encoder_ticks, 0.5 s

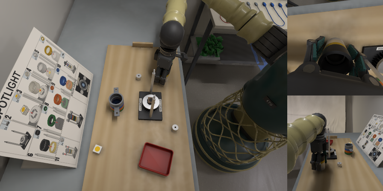R joints 123 66 68 123 -75 -90 -79, 586 -313 39, 0 1 -100, 73 68 0, 70. Torso joints 414. Camera 895 86 655, -25 -46 -85, -91 41 5
3445,2803,2823,3452,1200,1024,1154,70,414

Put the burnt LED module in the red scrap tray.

3473,2797,2831,3439,1229,1001,1150,70,414
